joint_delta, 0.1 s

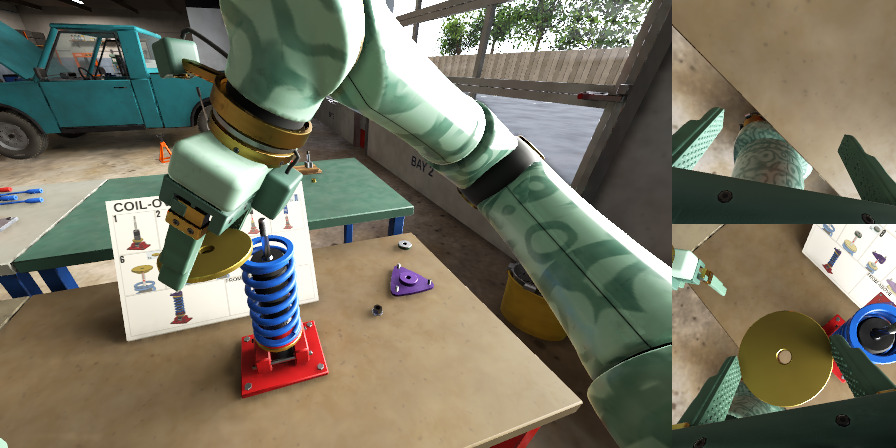R joints 117 34 -59 118 -125 116 3, 477 -67 365, 38 37 -85, 70 -71 1, 84. L joints 118 53 -103 113 127 -101 111, 502 238 138, 0 0 -100, 35 -94 0, 110. Torso joints 179. Base. Head -33 30. Camera 218 -50 516, 73 -47 -50, -54 -84 0

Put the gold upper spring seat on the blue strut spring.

R501499500500500501501490 L500501500501500500499500 B514457500
